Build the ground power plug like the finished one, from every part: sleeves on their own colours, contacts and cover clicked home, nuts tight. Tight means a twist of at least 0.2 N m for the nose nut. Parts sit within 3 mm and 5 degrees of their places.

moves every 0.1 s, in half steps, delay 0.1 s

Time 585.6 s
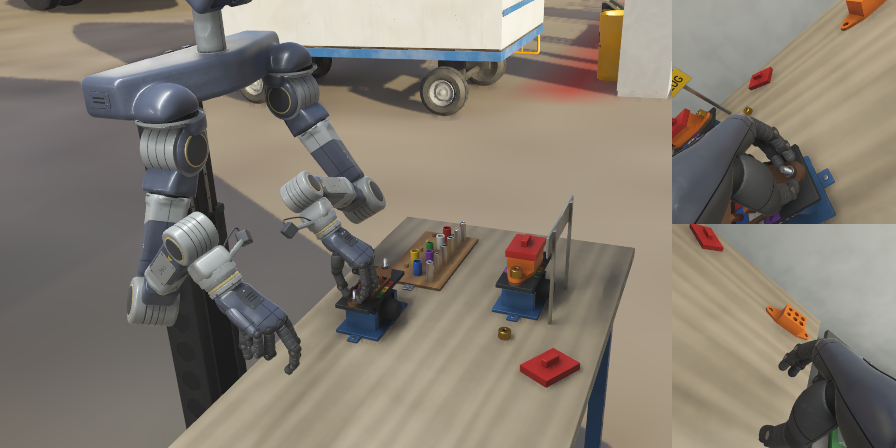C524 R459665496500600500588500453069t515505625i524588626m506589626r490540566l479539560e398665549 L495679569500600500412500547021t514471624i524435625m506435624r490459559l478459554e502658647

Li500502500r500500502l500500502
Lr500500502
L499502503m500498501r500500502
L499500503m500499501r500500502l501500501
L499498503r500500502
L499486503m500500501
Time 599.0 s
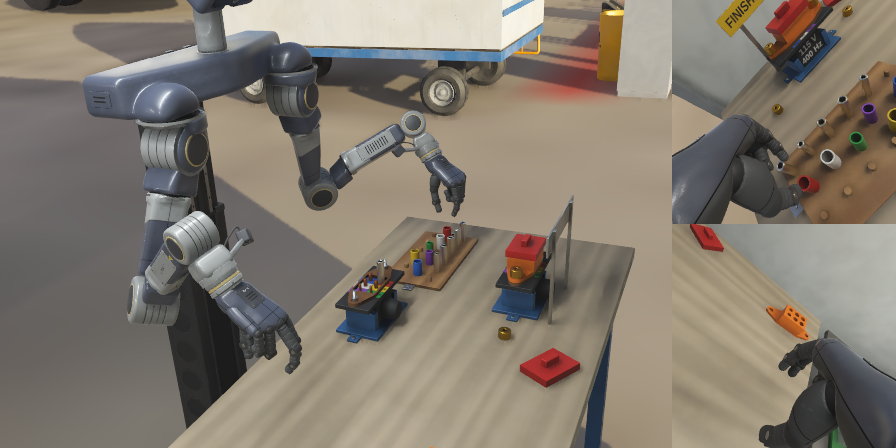C524 R460665496500600500588500453069t515505625i524588626m506589626r490540566l479539560e398665549 L557681675499600500426500568018t515477625i515430626m507457574r490460566l478461559e474666689

L496524502
hold
hold
L498498501500502500500
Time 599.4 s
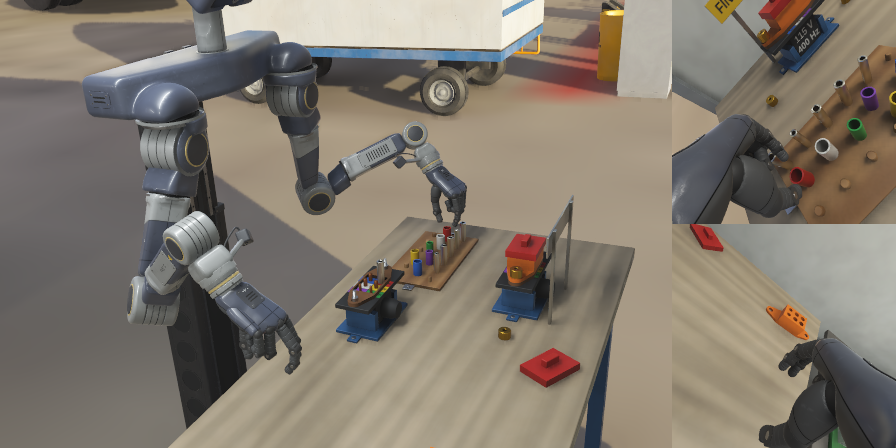C524 R459665496500600500588500453069t515505625i524588626m506589626r490540566l479539560e398664549 L558687676500600500426499568018t515477625i515430626m507457574r490460566l478461559e472667686

hold
hold
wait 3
L499500498
hold
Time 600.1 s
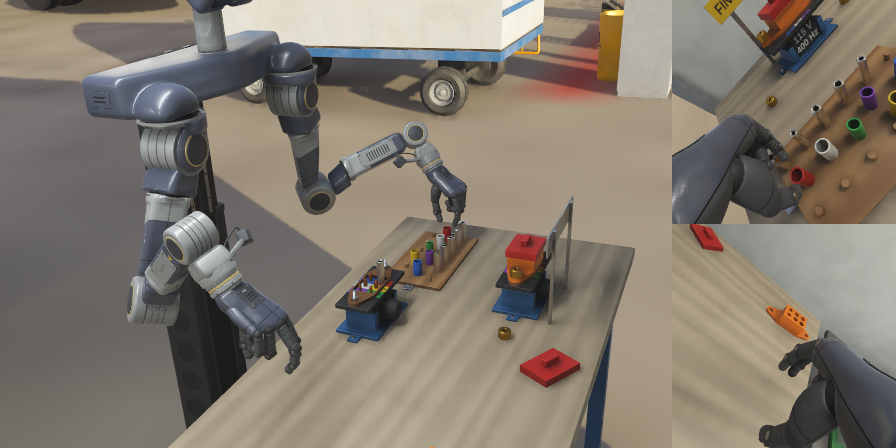C524 R460665496500600500588500453069t515505625i524588626m506589626r490540566l479539560e398665549 L558687676500600500427499568018t515477625i515430626m507457574r490460566l478461559e472667687

hold
L498498501
hold
L496504502499500498500
L496514505
L496522505499498498500e492506477
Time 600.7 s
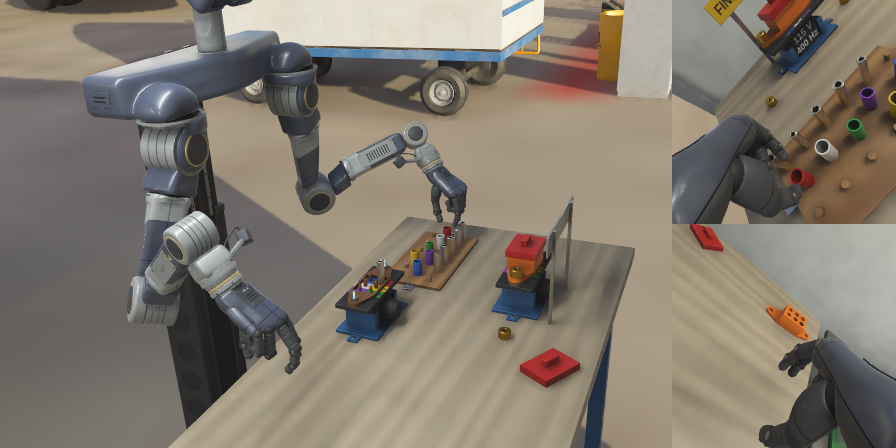C524 R460665496500600500588500453069t515505625i524588626m506589626r490540566l479539560e398665549 L558688676500600500427500568018t515477625i515430626m507457574r490460566l478461559e472667686

L496526502e495508473
L497520499500500500500e497504481
L498508501
hold
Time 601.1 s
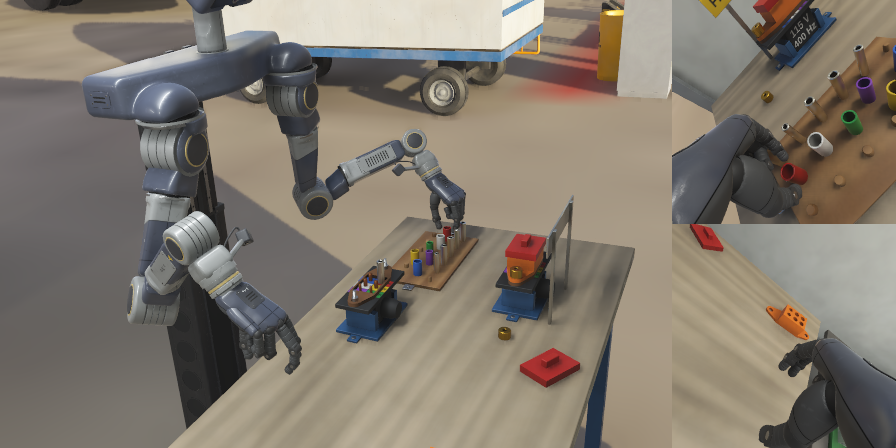C524 R460665496500600500588500453069t515505625i524588626m506589626r490540566l479539560e398664549 L557693676500600500426501568018t515477625i515430626m507457574r490460566l478461559e470668682

hold
hold
Lt500494500i500507500
hold
Lt500494500i501507500
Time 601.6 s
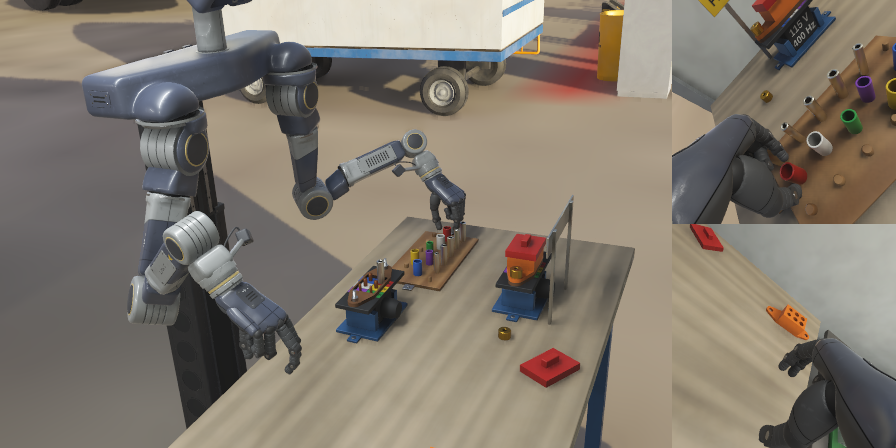C524 R460665496500600500588500453069t515505625i524588626m506589626r490540566l479539560e398664549 L557693676500600500426500568018t515476625i515430626m507457574r490460566l478461559e470668681

Lt500495500i501507500
Lt500499499i500503499
L498500501t501495498i501506498m500500499r500500499l501500500
Lt501490497i501509497m500500497r500500497l501500498
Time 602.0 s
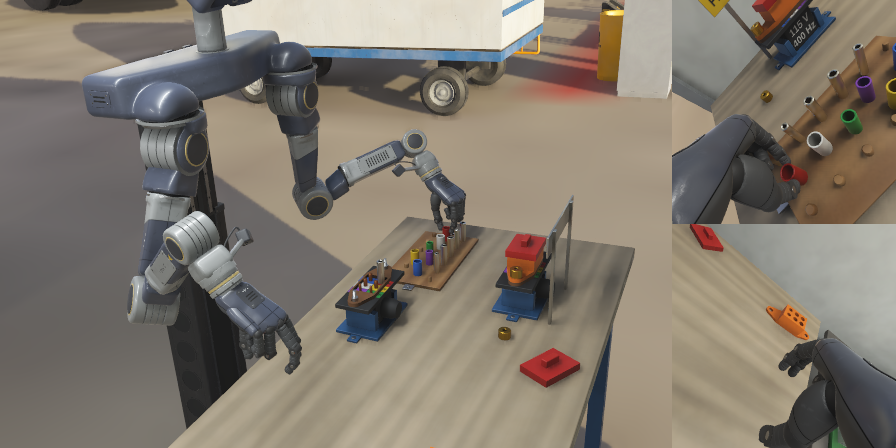C524 R460665496500600500588500453069t515505625i524588626m506589626r490540566l479539560e398664549 L557693676500600500426500568009t515471625i515438626m507457574r490460566l478461559e470668681

Lt502487496i502511496
L497484499m500500497r500500497l501500497
L496458497t501488497i502511497m500500497r500500497
L491436487m500500497r500500497l500500498
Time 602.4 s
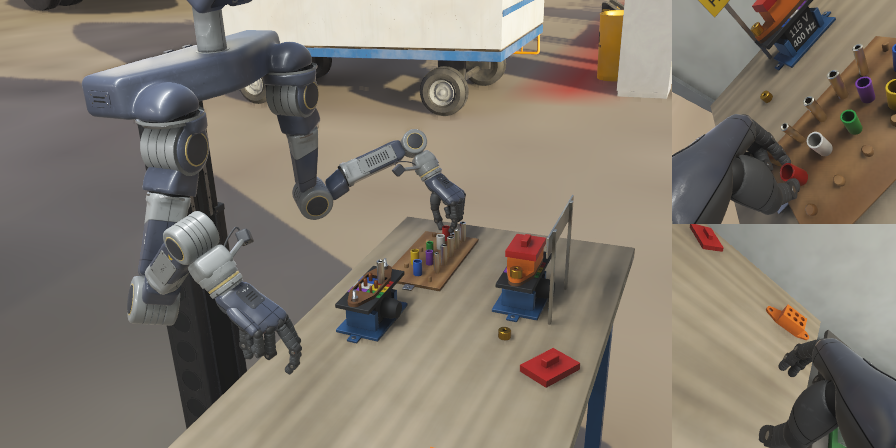C524 R460665496500600500588500453069t515505625i524588626m506589626r490540566l479539560e398664549 L557692676500600500426500568007t515470624i516439625m507457571r490460563l479461557e470668682

L480426468500498500500m500500497r500500497l500500498
L468432445500494500500
L457448425500492500500m500500497r500499497l500499498
L451460415498494501500
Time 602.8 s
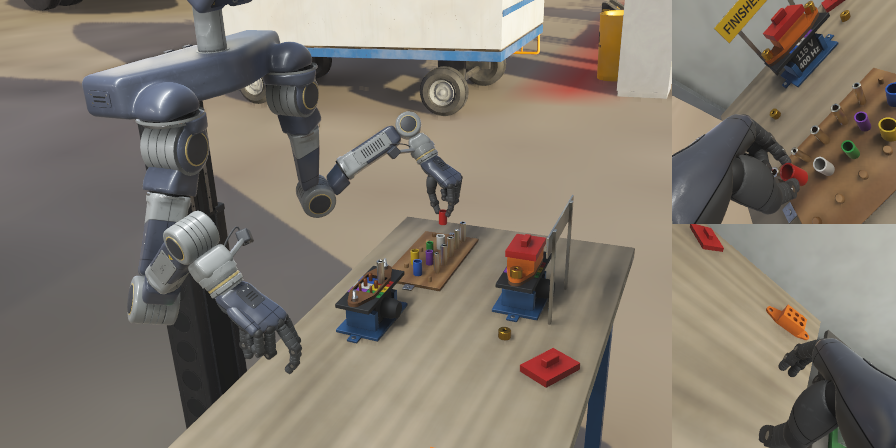C524 R460665496500600500588500453069t515505625i524588626m506589626r490540566l479539560e398664549 L553677669501600500425500566007t515470624i516439626m507456568r490460560l479461554e472668682

L450464411498494501500t502489497m500500497r500499498l500499498
L450464411500492500500
L450466411500492500500i501512496m500499498r500499499e492504486
L450466413500492500500l500499499
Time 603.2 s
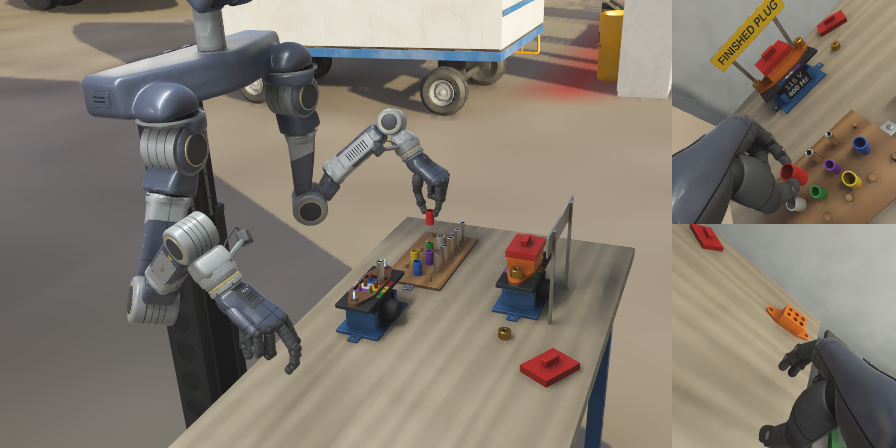C524 R459665496500600500588500453069t515505625i524588626m506589626r490540566l479539560e398664549 L543669649501600500421501562007t515470624i516439626m507456565r490459557l478459552e468669674

L450466413498492501500
L450464411498492501500m500499499r499499499
L450466413498492501500
L451466413498492501500
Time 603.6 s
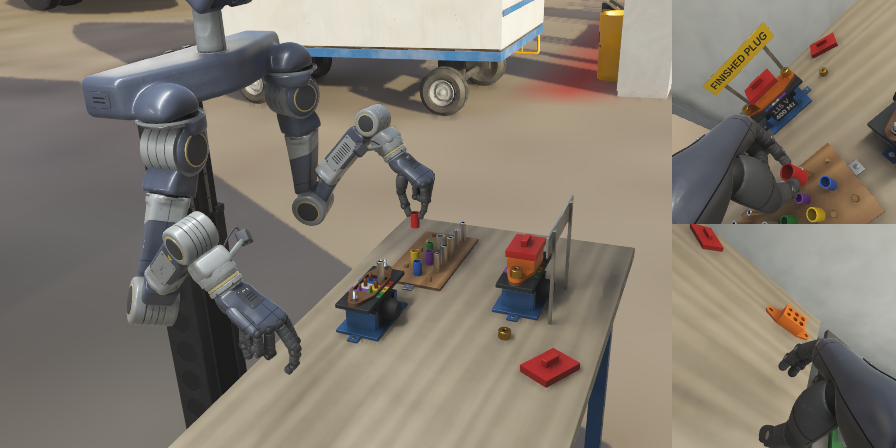C524 R459665496500600500588500453069t515505625i524588626m506589626r490540566l479539560e398665549 L532661629501600500418500557008t515470624i515439626m507455563r490458557l478458551e473669676

L450466411498492501500
L456470424498494501500
L467476443498496501500e588464468
L474480457498496501500e595448487
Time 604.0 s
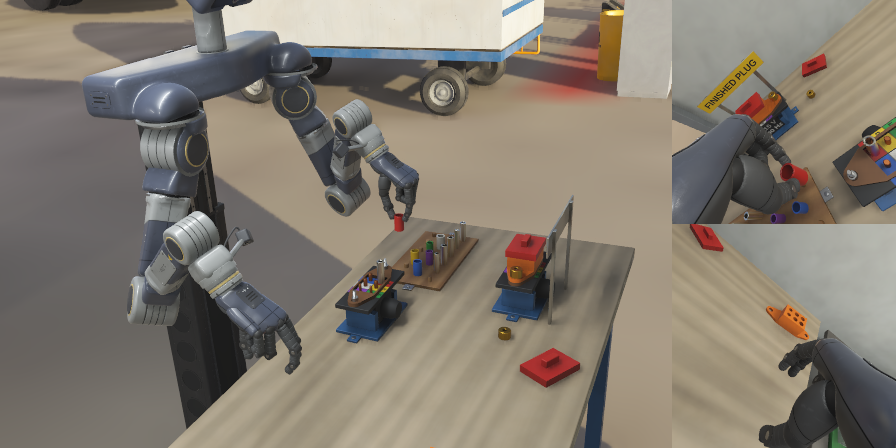C524 R460665496500600500588500453069t515505625i524588626m506589626r490540566l479539560e398665549 L522654611501600500415501552008t515470624i515439626m507455563r490458556l478458551e496663673

L477484462e618416504
L477488467499496503500e613404498
L472494456499494503500e588410466
L462500434498494501500e568416429
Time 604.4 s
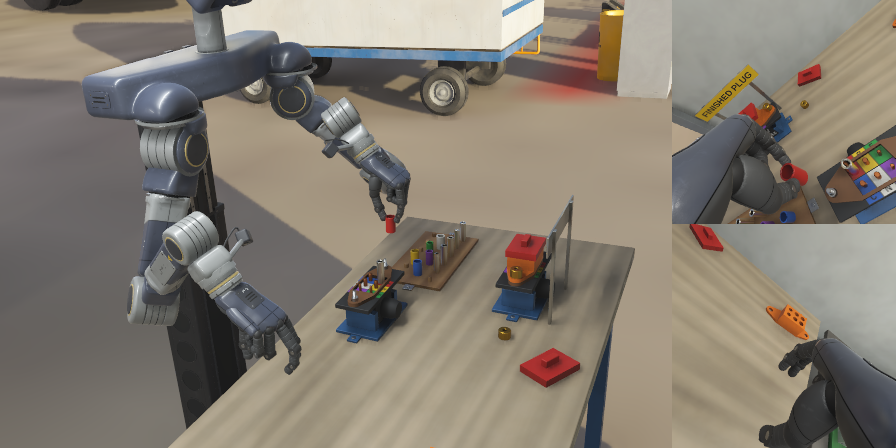C524 R459665496500600500588500453069t515505625i524588626m506589626r490540566l479539560e398664549 L517651602501600500413501550008t515470624i515439626m507455563r490458556l478458551e519647671

L465520439500496500500e544440442
L479544466e511482483
L492546489498498501500e494510510
L496534502
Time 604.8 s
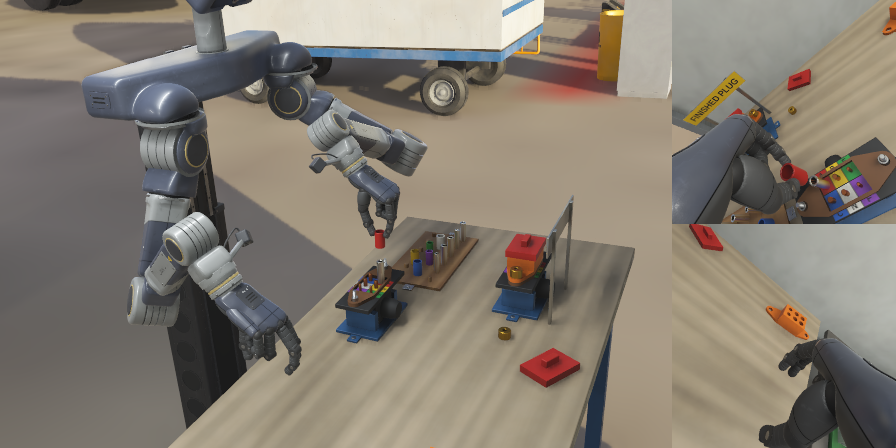C524 R459665495500600500588500453069t515505625i524588626m506589626r490540566l479539560e398665549 L510655590501600501412501547008t515470624i515439626m507455563r490458556l478458551e529635661

L498518505
hold
R498500501
hold
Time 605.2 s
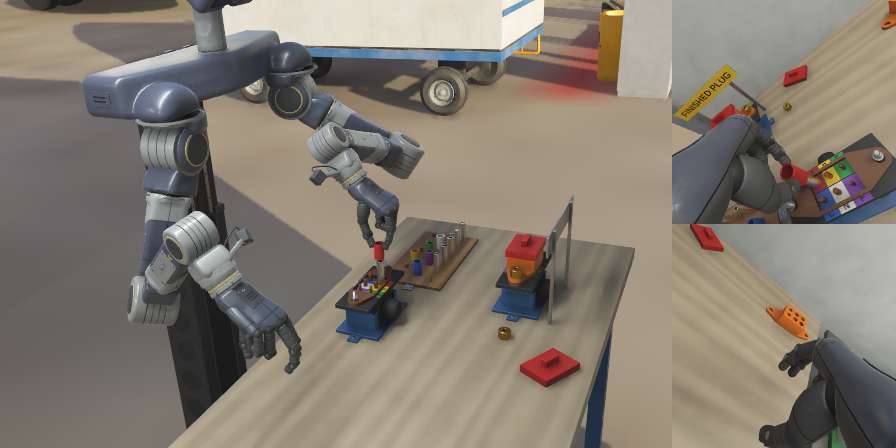C524 R459665496500600500588500453069t515505625i524588626m506589626r490540566l479539560e398664549 L510660590501600500411501546008t515470624i515439626m507455563r490458556l478458551e527637663

hold
L499500503
L500504504
L500506504
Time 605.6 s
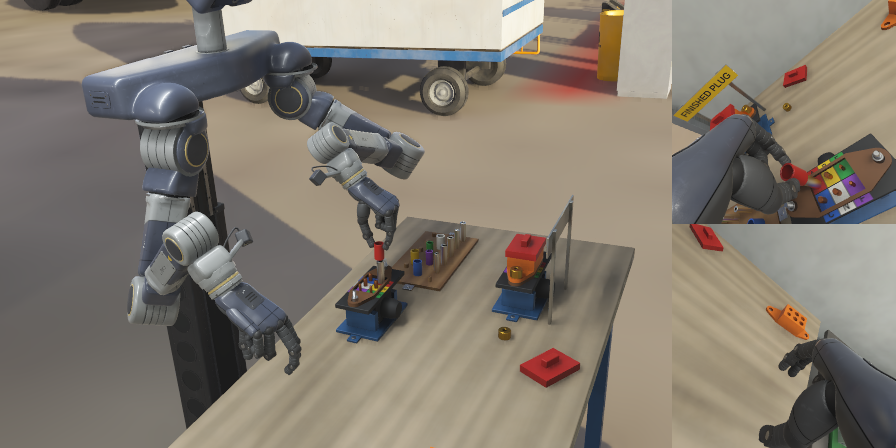C524 R459665496500600500588500453069t515505625i524588626m506589626r490540566l479539560e398665549 L510660590501600500411501546008t515470624i515439626m507455563r490458556l478458551e527637663

L499506503
L498506501
L498508501
hold
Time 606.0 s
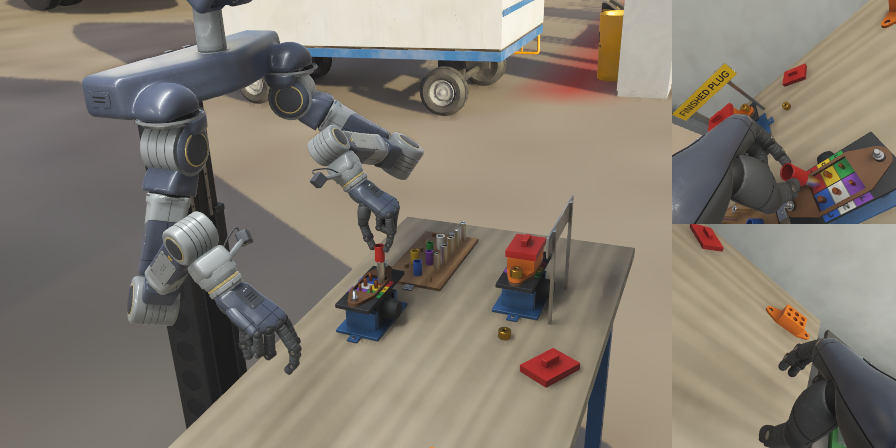C524 R459665496500600500588500453069t515505625i524588626m506589626r490540566l479539560e398665549 L510662590501600500411501546008t515470624i515439626m507455563r490458556l478458551e527637664

L499502503
hold
hold
L499516503
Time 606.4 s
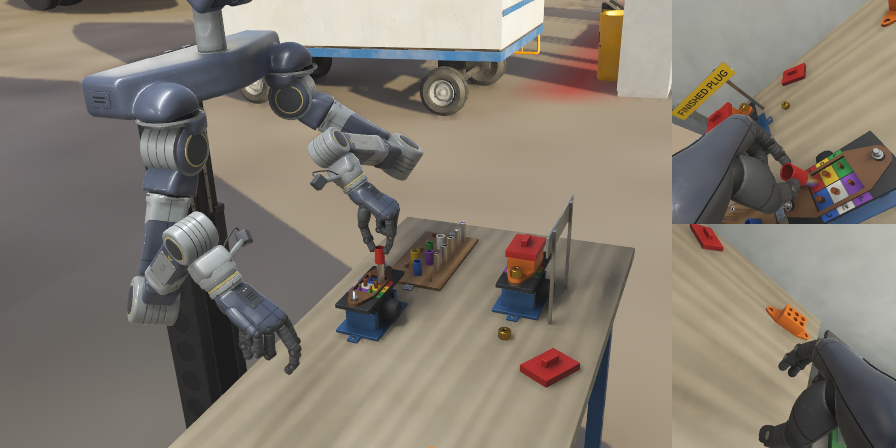C524 R459665496500600500588500453069t515505625i524588626m506589626r490540566l479539560e398665549 L510663590501600500411501546008t515470624i515439626m507455563r490458556l478458551e527638664

L498532501
L498538501
L499536503e494506515
L499526503
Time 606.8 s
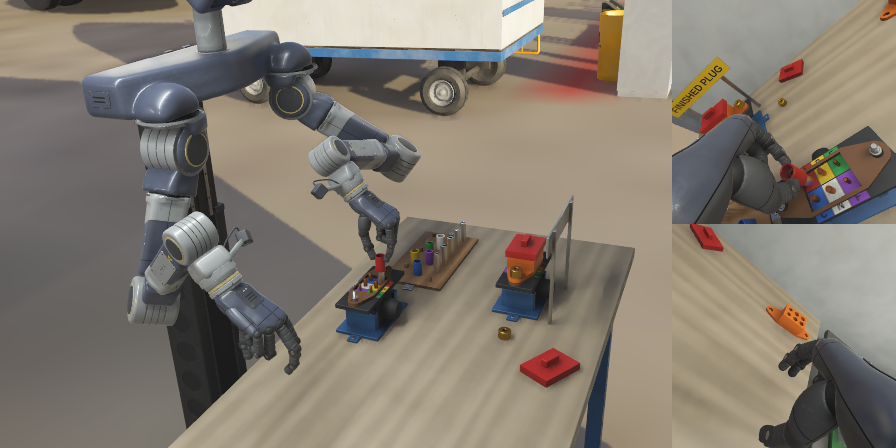C524 R459665496500600500588500453069t515505625i524588626m506589626r490540566l479539560e398665549 L510669590501600500411501546008t515470624i515439626m507455563r490458556l478458551e525640666

L498516501
L498510501
L498508501
L499506503
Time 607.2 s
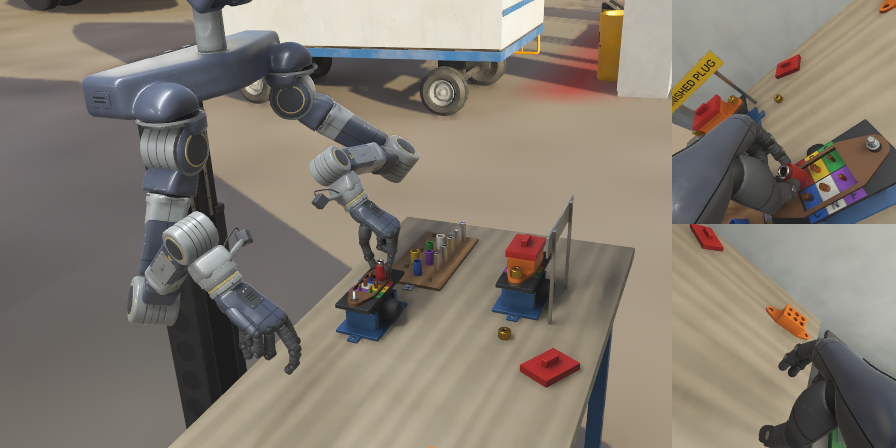C524 R459665496500600500588500453069t515505625i524588626m506589626r490540566l479539560e398665549 L510673590501600500411501546008t515470624i515439626m507455563r490458556l478458551e525641668

hold
hold
L498498501
Lt501492498i502509497
L499500503t500497499i500503499
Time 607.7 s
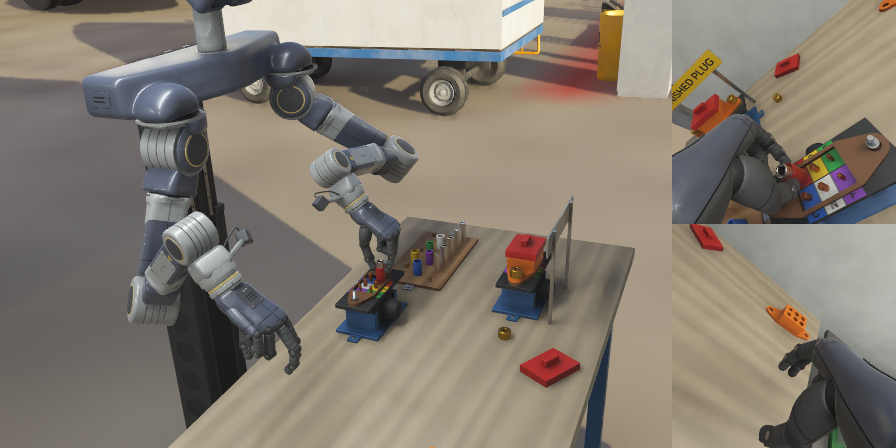C524 R459665496500600500588500453069t515505625i524588626m506589626r490540566l479539560e398665549 L510674590501600500411501546008t515470624i515439626m507455563r490458556l478458551e524641669

L499502503t500501500i500499500
L498504501t500502500i499498500
Lt500503500i499497500
Lt500504500i500496500
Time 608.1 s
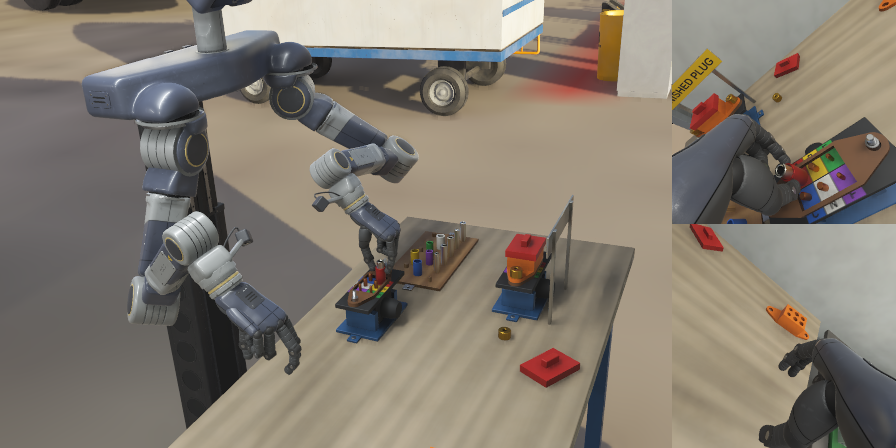C524 R459665496500600500588500453069t515505625i524588626m506589626r490540566l479539560e398665549 L510675590501600500411501546011t515472624i515437626m507455563r490458556l478458551e524641669

L499492503t500502500i500495500m500500502r500501502l500501501
L499472503i500497500m500502504r500500504l501502503
L500450504t500499500m500500506r500501503l501502505
L509438516500506500500m499500506r500501506l500500504e518476504
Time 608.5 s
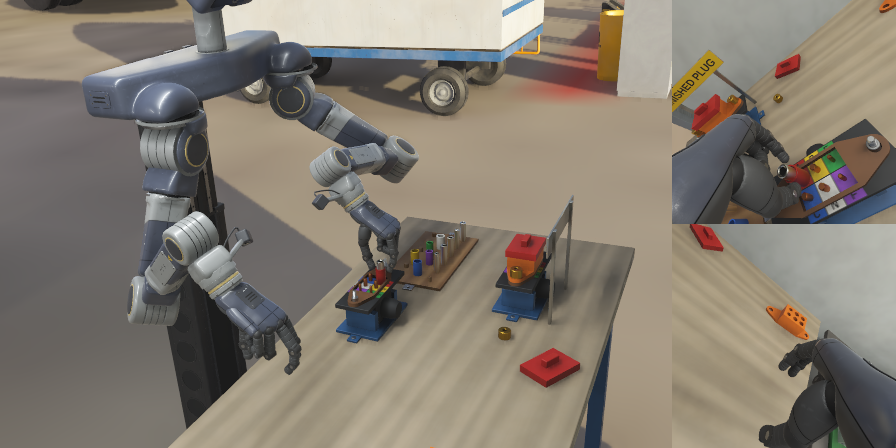C524 R459665496500600500588500453069t515505625i524588626m506589626r490540566l479539560e398665549 L510673590501600500411501546016t515475624i515433626m507455564r490459557l478459552e525641668

L523442533500514500500m499500502l500500503e518468538
L539470556500522500500m500500502r500501505e502474599
L552502574500530500500m500500502r500500502l500500502e475480650
L558518582500534500500r500500502e449476666
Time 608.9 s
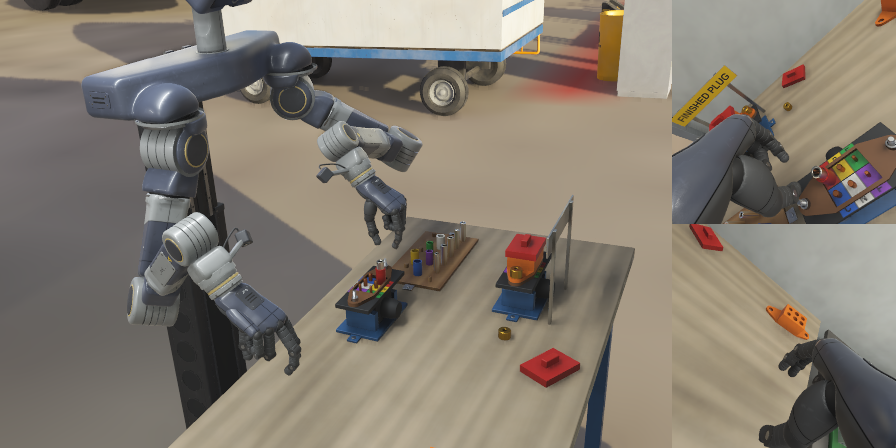C524 R459665496500600500588500453069t515505625i524588626m506589626r490540566l479539560e398665549 L515662596501600500416501555015t515474624i515432626m506456569r490460564l478460557e527635678

L560520581500534500500m500500502e433466657
L560520581500534500500m500500502l501500501
L559522579500534500500m500500502
L559522579500534500500l501501501
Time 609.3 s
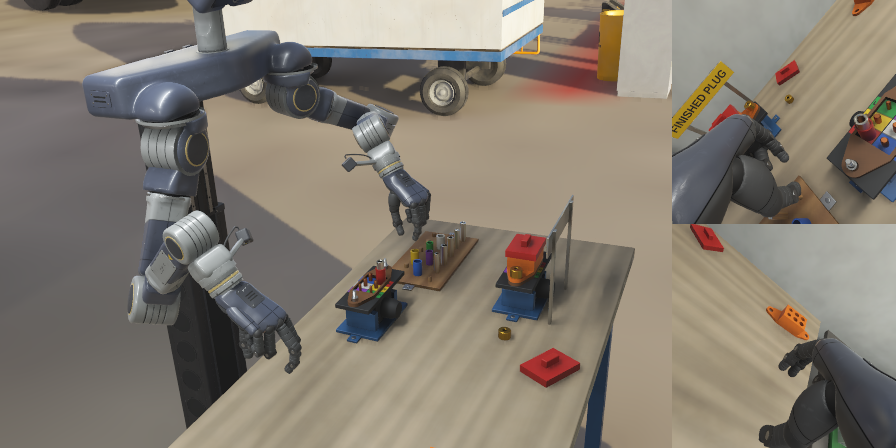C524 R459665496500600500588500453069t515505625i524588626m506589626r490540566l479539560e398664549 L529666614500600500434500575015t515474624i515432626m506456572r490460566l478460559e513628711

L561520578500534500500m500500501
L561520578500534500500
L558522578500534500500
L549534565499528498500
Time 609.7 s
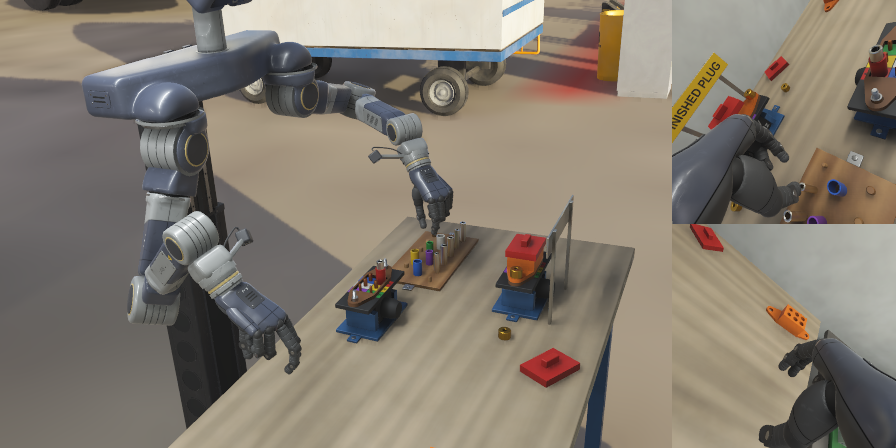C524 R459665496500600500588500453069t515505625i524588626m506589626r490540566l479539560e398664549 L542671631500600500455500589015t515474624i515432626m506456573r490460566l479461559e502615727

L535548547499522498500
L516548525500514500500
L505538509
L498522501
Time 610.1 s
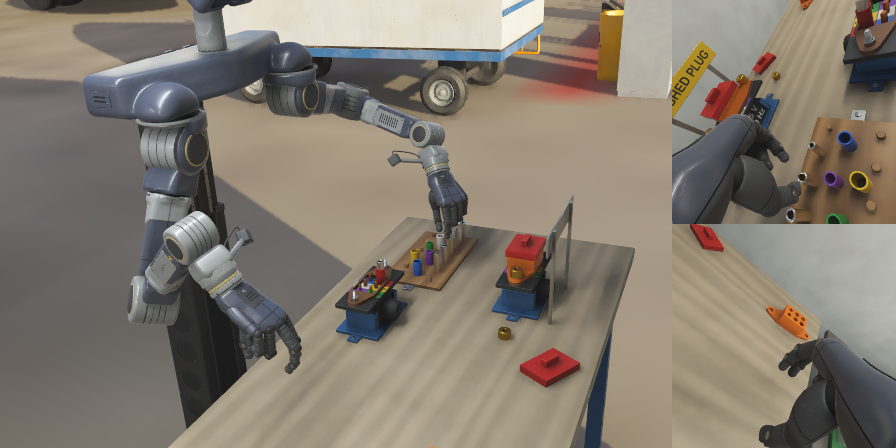C524 R460665496500600500588500453069t515505625i524588626m506589626r490540566l479539560e398664549 L551679642500600500469500595015t515474624i515432626m506456574r490460566l479461559e498618728

hold
hold
hold
L497512499
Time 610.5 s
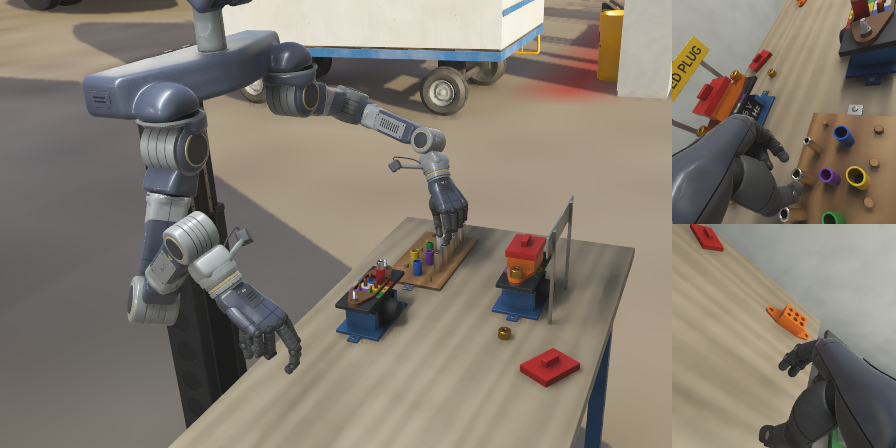C524 R459665496500600500588500453069t515505625i524588626m506589626r490540566l479539560e398664549 L551683642500600500470500595015t515474624i515432626m506456574r490460566l479461559e498620727

L499524498
L499528498e502512495
L496528497e502510495
L497516499e501506497
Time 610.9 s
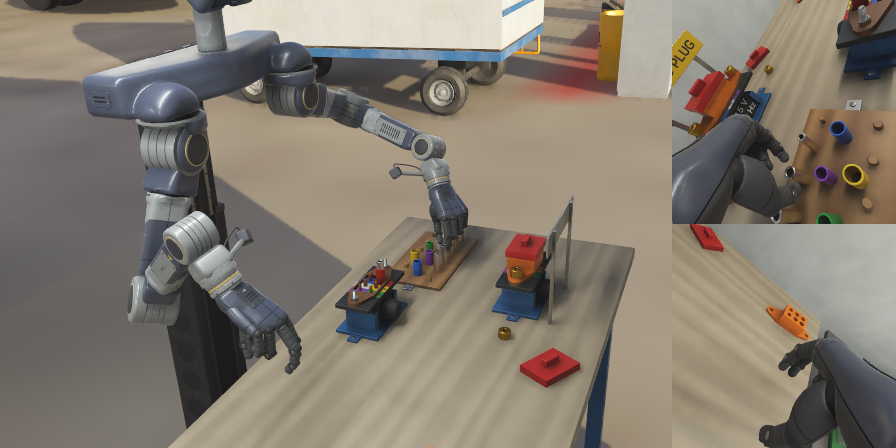C524 R460665496500600500588500453069t515505625i524588626m506589626r490540566l479539560e398665549 L551688642500600500470500595015t515474624i515432626m506456574r490460566l479461559e498622727

L498504501
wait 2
Lt500496500i500505500
Li500506500
Lt500496500i500506500
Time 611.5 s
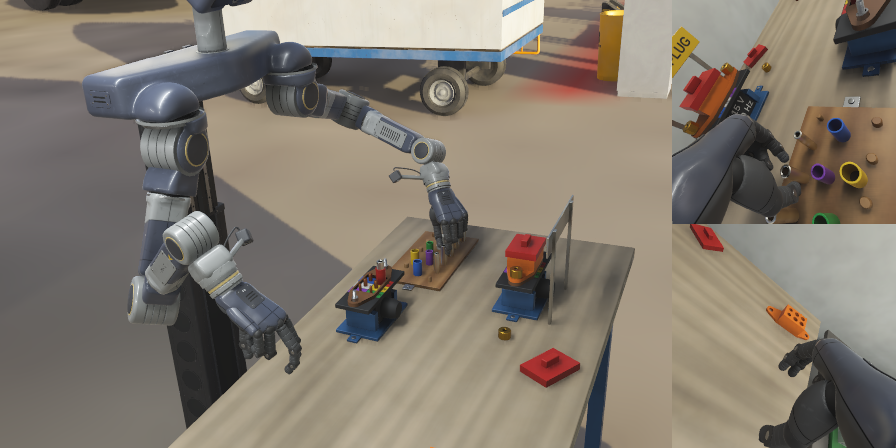C524 R459665496500600500588500453069t515505625i524588626m506589626r490540566l479539560e398665549 L551690642500600500470500595015t515474624i515432626m506456574r490460566l479461559e498623726

Lt500496500i501507500
Li501506500
Lt500496500i501507499
Lt500497499i500505498r500500499
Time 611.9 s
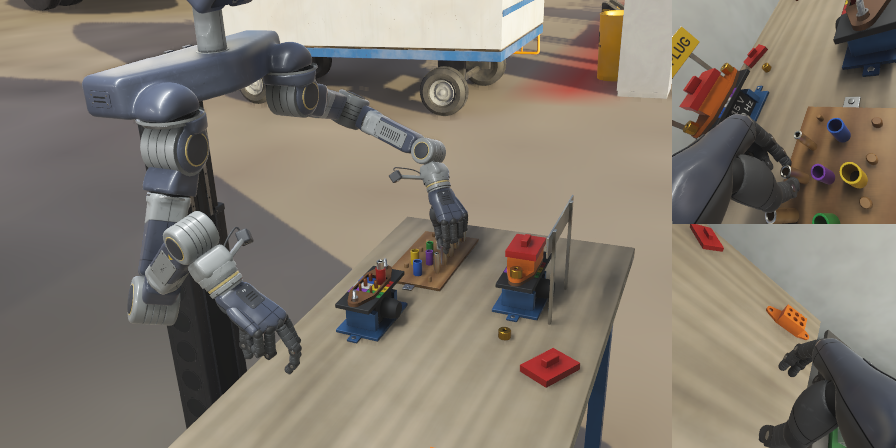C524 R459665496500600500588500453069t515505625i524588626m506589626r490540566l479539560e398664549 L551690642500600500470500595006t515469624i516440626m506456574r490460566l479461559e498623726

Lt500493498i501508497m500501498r500500498l500500498
Lt501488496i502511496m500500497r500500497
Lm500500497r500500497l501500497
L497494499t501488496i502511496m500500497r500500497
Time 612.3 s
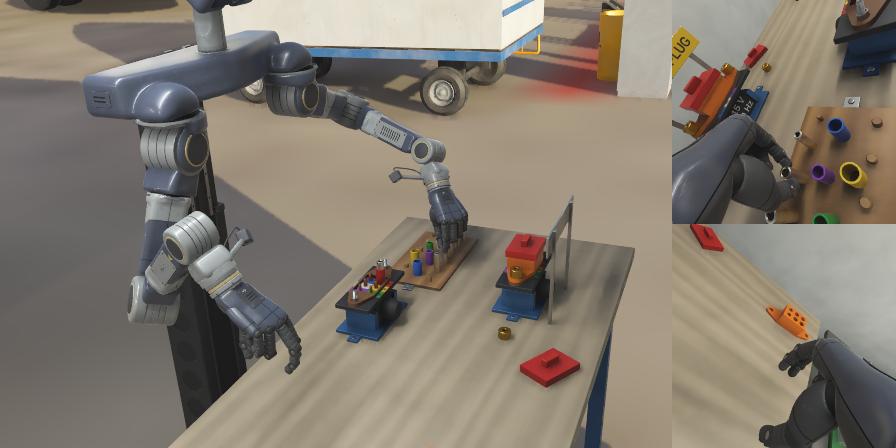C524 R459665496500600500588500453069t515505625i524588626m506589626r490540566l479539560e398665549 L551690642500600500470500595004t515468624i516442625m506456572r490460565l479461558e498623726

L497474499t501492498i501508498m500500497r500500497l501499498
L497448499t501496499i501505498m500500497r500500497l500500498
L494430497m500500497l500500498
L485422490t501495499i501506498r500499498l500499498e510456510
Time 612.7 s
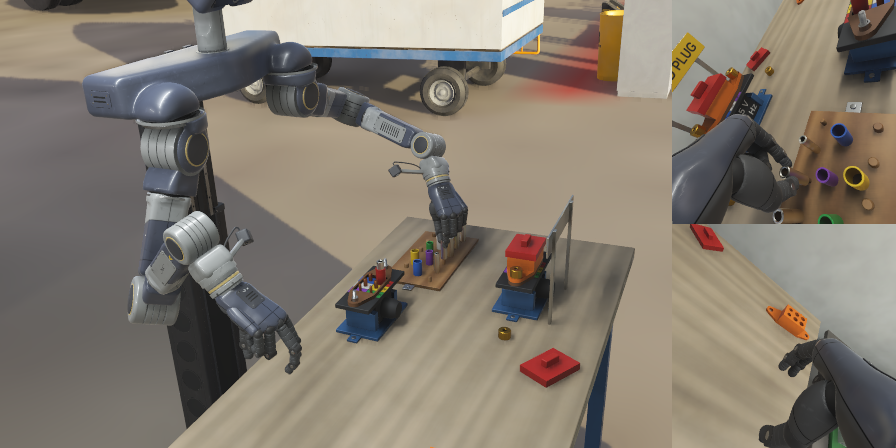C524 R460665496500600500588500453069t515505625i524588626m506589626r490540566l479539560e398664549 L551684642500600500470500595004t515468624i516442626m507456568r490460561l479460555e498620727

L469428472t501493498i501507498m500500498e516458505
L453442451t501492498i501508498r500499499l500499499e523468497
L441460437t501491497i501509497m500499498r500499498l500499499e532478487
L432472430t501490497i501510497m500499498l500499498e539490479
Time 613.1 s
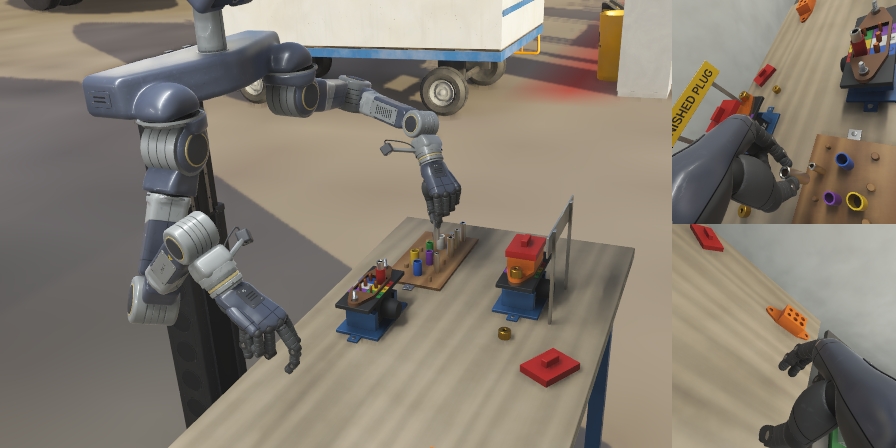C524 R459665496500600500588500453069t515505625i524588626m506589626r490540566l479539560e398665549 L544669635500600500470500595004t516468624i516442625m507456566r490459559l479459553e501612728

L430476429t501489497i502511496r500499498e546496471
L431476428i502511496m500500498e553502460
L431476428r499499499e559510450
L430476426t501489497r499499499e564516438
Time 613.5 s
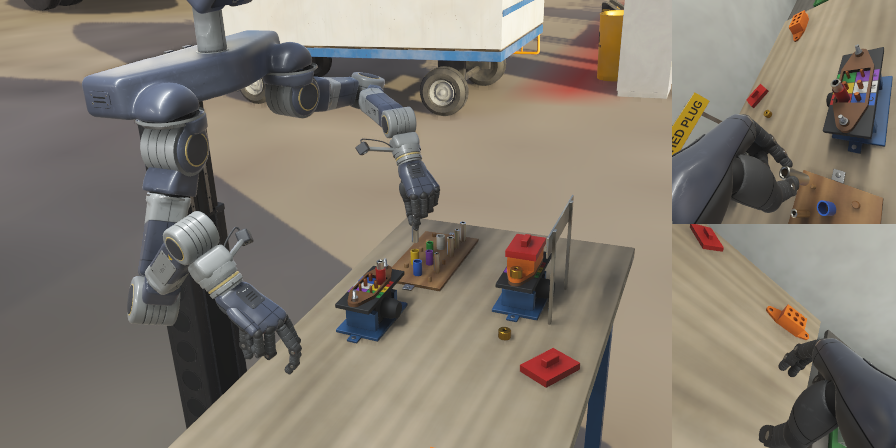C524 R459665496500600500588500453069t515505625i524588626m506589626r490540566l479539560e398664549 L530664620501600500470500595003t516467624i517443625m507455564r490458557l478458551e511610722

L431476428e567516423
L430478429e568514411
L431484431e561518399
L435492435e550518395
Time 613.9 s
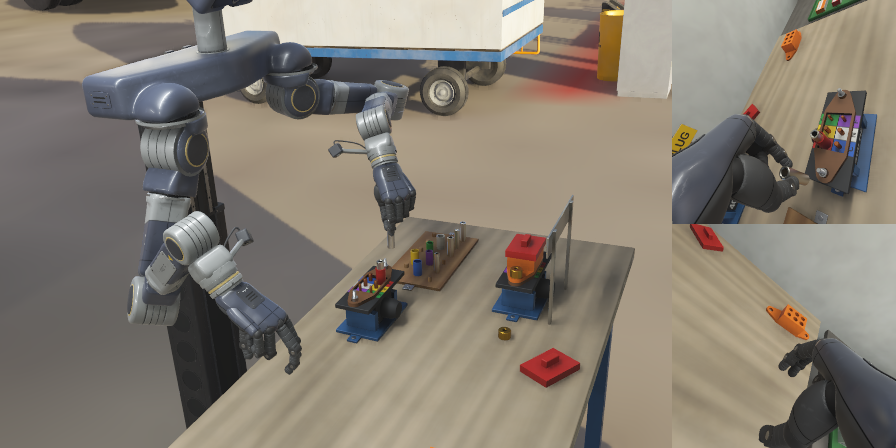C524 R459665496500600500588500453069t515505625i524588626m506589626r490540566l479539560e398665549 L515659603501600500470500595003t515468624i517443625m507455563r490458556l478458551e526614705

L455516454e528522426
L476538477e504530466
L490538494t501492498i500507498e493526492
L496526502t501495499i500504499m500500501r500500501e495514503
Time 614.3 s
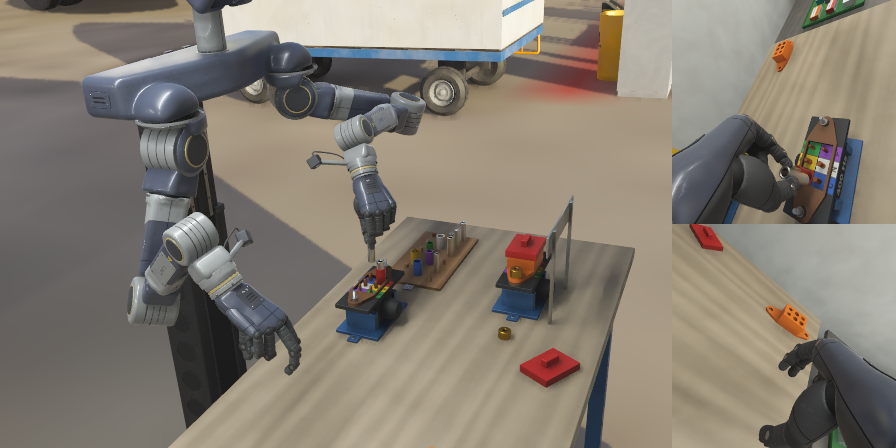C524 R459665496500600500588500453069t515505625i524588626m506589626r490540566l479539560e398665549 L505662593500600500470500595003t515467624i517443625m507455563r490458556l478458551e532619688

L499514503m500501502l500501501
Lm500501503r500500502l501501502
hold
Lm500500502
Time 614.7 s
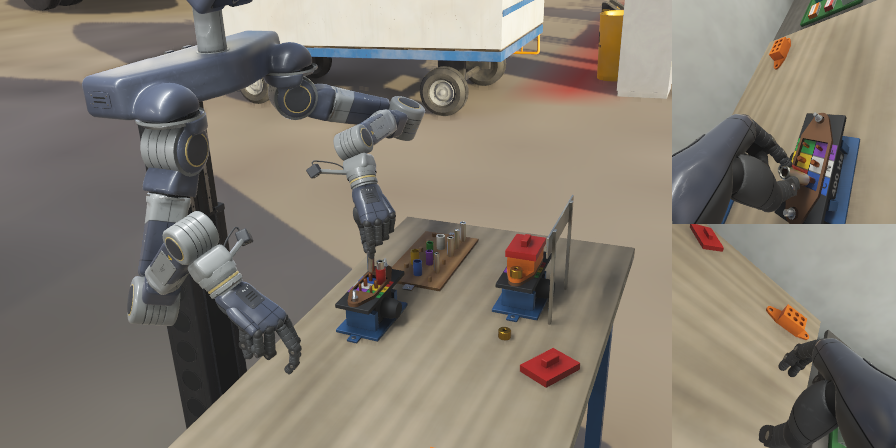C524 R459665496500600500588500453069t515505625i524588626m506589626r490540566l479539560e398665549 L505666593500600500470500595004t516468624i516442626m507456564r490458558l478459552e531621689

hold
L496500502
L496504500
L496504500
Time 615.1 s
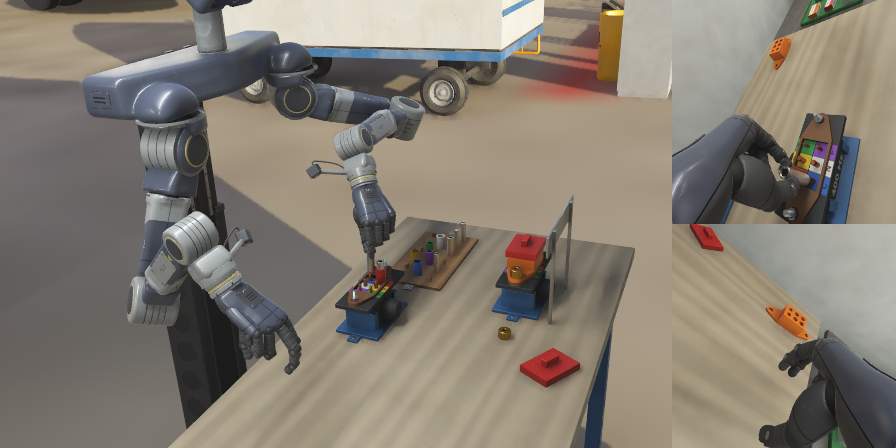C524 R459665496500600500588500453069t515505625i524588626m506589626r490540566l479539560e398665549 L505666592500600500470500595004t516468624i516442626m507456566r490458559l479459553e531621689

L498502501
L498502501r500501501l500500501
L499504503
L497508504
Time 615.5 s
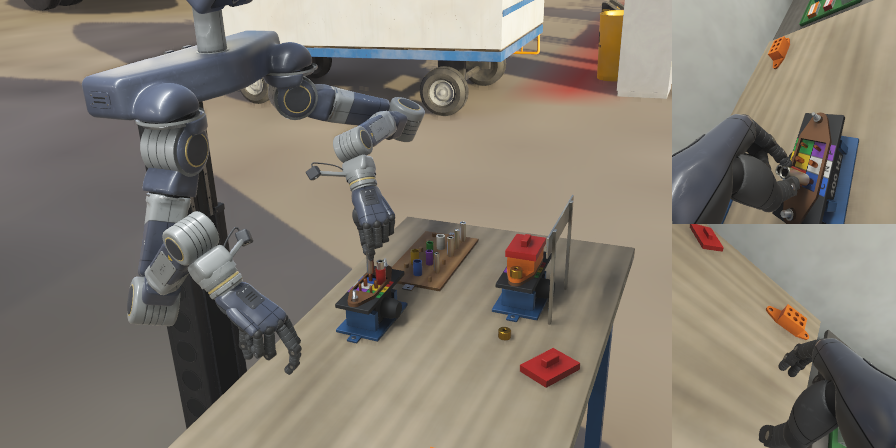C524 R459665496500600500588500453069t515505625i524588626m506589626r490540566l479539560e398665549 L504667592500600500470500595004t516468624i516442626m507456566r490458559l479459553e531622688

L498510501
L498508501
hold
hold
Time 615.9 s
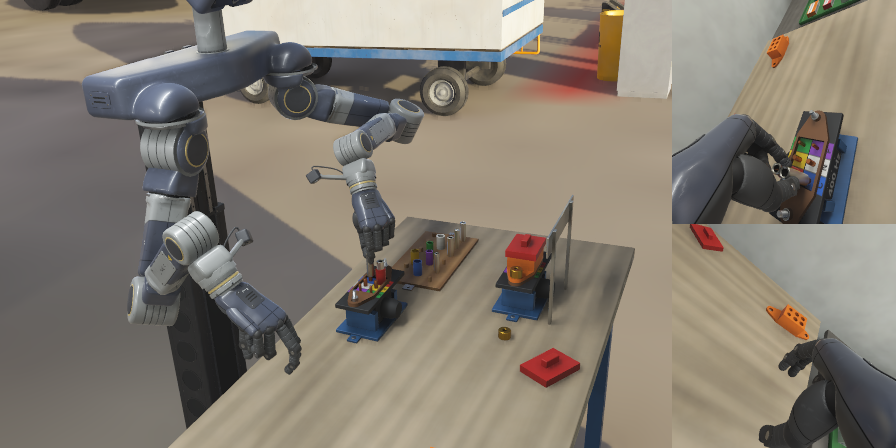C524 R459665496500600500588500453069t515505625i524588626m506589626r490540566l479539560e398665549 L504669592500600500470500595004t516468624i516442626m507456566r490459560l478459554e531623689

hold
L498508501t500497499i500503499
L498516501t500499500i500501500
L499512503t500502500i500499500
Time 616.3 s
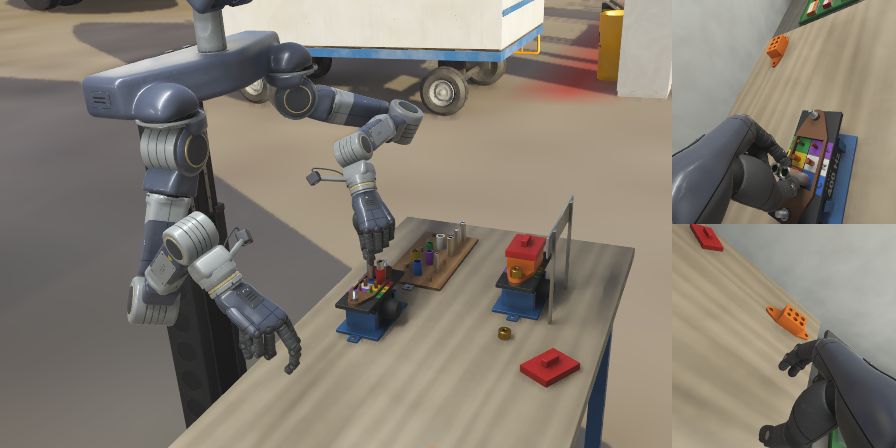C524 R459665496500600500588500453069t515505625i524588626m506589626r490540566l479539560e398665549 L504670592500600500470500595004t516468624i516442626m507456566r490459560l478459554e530623689

L499504503t500503500i500497500
Lt500504500i500496500
L498496501t500508500i499490500m500500502r500500502l500500501
L498480501t500505500i499491500l500500502
